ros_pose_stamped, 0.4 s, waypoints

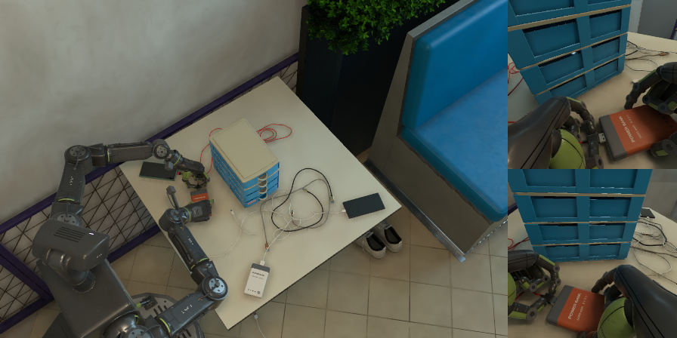R 490 188 20, 25 50 -83, 90 -43 1, 40, tips 12 10 124, 15 84 125, 6 45 63, -10 43 56, -22 42 51. L 525 258 4, -18 -47 -86, -93 36 0, 3, tips 17 -33 107, 22 -58 109, 7 -45 63, -10 -43 56, -22 -42 51. Base. Camera 157 -679 1812, 28 42 -86, 81 -59 -2
right_pose: {position: {x: 0.4903, y: 0.1882, z: 0.0196}, orientation: {x: -0.807, y: -0.512, z: -0.249, w: 0.153}}
right_gripper: {position: 0.0396}
right_thumb: {thumb_x: 0.0121, thumb_y: 0.0101, thumb_z: 0.1241}
right_index: {index_x: 0.0148, index_y: 0.0842, index_z: 0.1253}
right_middle: {middle_x: 0.0061, middle_y: 0.0453, middle_z: 0.0629}
right_ring: {ring_x: -0.0101, ring_y: 0.0428, ring_z: 0.0558}
right_little: {little_x: -0.0220, little_y: 0.0422, little_z: 0.0508}
left_pose: {position: {x: 0.5247, y: 0.2583, z: 0.0036}, orientation: {x: 0.544, y: -0.796, z: 0.149, w: 0.218}}
left_gripper: {position: 0.0032}
left_thumb: {thumb_x: 0.0168, thumb_y: -0.0333, thumb_z: 0.1068}
left_index: {index_x: 0.0219, index_y: -0.0581, index_z: 0.1091}
left_middle: {middle_x: 0.0067, middle_y: -0.0450, middle_z: 0.0627}
left_ring: {ring_x: -0.0100, ring_y: -0.0432, ring_z: 0.0558}
left_little: {little_x: -0.0222, little_y: -0.0421, little_z: 0.0510}
base: {forward: 0.0000, left: 0.0000, turn_left: 0.000}

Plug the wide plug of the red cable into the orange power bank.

right_pose: {position: {x: 0.4900, y: 0.1883, z: 0.0150}, orientation: {x: -0.807, y: -0.515, z: -0.248, w: 0.150}}
right_gripper: {position: 0.0248}
right_thumb: {thumb_x: 0.0115, thumb_y: 0.0473, thumb_z: 0.1162}
right_index: {index_x: 0.0187, index_y: 0.0474, index_z: 0.1164}
right_middle: {middle_x: 0.0061, middle_y: 0.0445, middle_z: 0.0635}
right_ring: {ring_x: -0.0102, ring_y: 0.0430, ring_z: 0.0556}
right_little: {little_x: -0.0215, little_y: 0.0418, little_z: 0.0512}
left_pose: {position: {x: 0.5233, y: 0.2563, z: 0.0026}, orientation: {x: 0.542, y: -0.798, z: 0.148, w: 0.219}}
left_gripper: {position: 0.0005}
left_thumb: {thumb_x: 0.0194, thumb_y: -0.0482, thumb_z: 0.0989}
left_index: {index_x: 0.0211, index_y: -0.0431, index_z: 0.0992}
left_middle: {middle_x: 0.0067, middle_y: -0.0442, middle_z: 0.0632}
left_ring: {ring_x: -0.0103, ring_y: -0.0425, ring_z: 0.0559}
left_little: {little_x: -0.0218, little_y: -0.0422, little_z: 0.0510}
